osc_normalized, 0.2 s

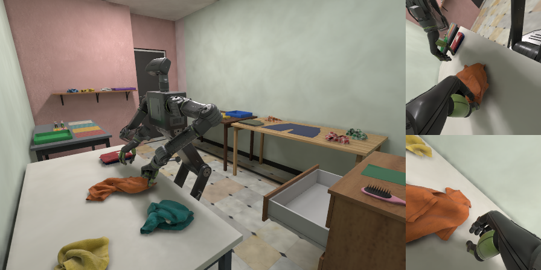R 326 44 876, 13 -1 -99, 99 7 13, 20, tips 16 33 122, 21 66 125, 4 70 125, -13 70 122, -28 72 109. L 305 322 840, 31 0 -95, 1 100 0, 0, tips 15 -41 125, 16 -56 127, 6 -45 63, -10 -43 56, -22 -42 51. Base. Camera 634 1253 1370, -57 -77 -27, -80 60 -2

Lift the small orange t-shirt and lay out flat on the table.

[-0.012, 0.118, -0.149, 0.003, -0.024, -0.126, 0.41, -0.005, -0.054, 0.014, 0.000, 0.022, 0.001, 0.000, 0.000, 0.007, 0.000, 0.000, 0.000, 0.000, 0.000, 0.000, 0.000, 0.000, 0.000, 0.000, 0.000, 0.000, 1.00, 0.000, 0.000, 0.000, 0.000, 0.000, 0.000, 0.000, 0.000, 0.000, 0.000, 0.000, 0.000, 0.000, 0.000, 0.000, 0.000, 0.000, 0.000]
